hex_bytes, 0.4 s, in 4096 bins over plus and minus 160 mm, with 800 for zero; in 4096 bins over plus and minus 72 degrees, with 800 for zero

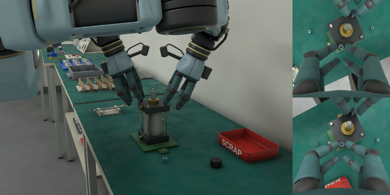R 70 234 727, -41 91 4, 8 0 100, 11, tips 18 -12 129, 19 15 130, -19 10 128, -19 -10 128. L -34 233 761, 37 93 -3, -9 0 -100, 13, tips 18 15 130, 19 -15 130, -19 -11 128, -19 10 129. Base. Camera 359, 0 29 96, 100 1 0

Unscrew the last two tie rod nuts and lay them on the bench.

84A74481D5B67F5CF2E9380A7FA81F8007E381A80081482B8007EB82885B73D8205F37FDD05E2680D7E08098008328078008178138007E8813800800800
